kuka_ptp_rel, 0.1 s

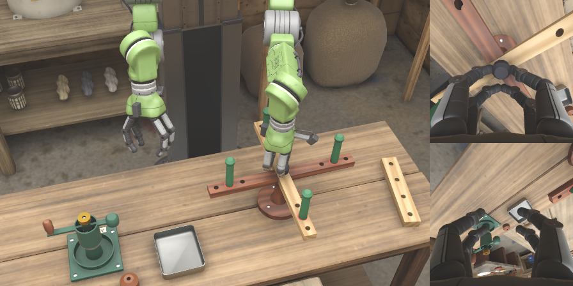R joints 11 -21 31 120 123 144 60, 423 -260 1002, 34 -6 -94, 58 80 16, 55, tips 19 -35 146, 18 36 147, -18 35 146, -18 -35 147. L joints -18 0 61 43 132 131 -63, 527 48 950, 0 0 -100, 83 -56 0, 24, tips 19 19 146, 18 -21 146, -18 -6 142, -18 6 141. Torso joints 795. Base. Camera 1383 -349 2003, -67 18 -72, 26 96 0

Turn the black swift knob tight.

R: GRIP(55.0)
L: PTP_REL {A1 0.28, A2 -1.41, A3 2.30, A4 -1.45, A5 0.50, A6 -0.90, A7 -12.62}
L: GRIP(9.5)
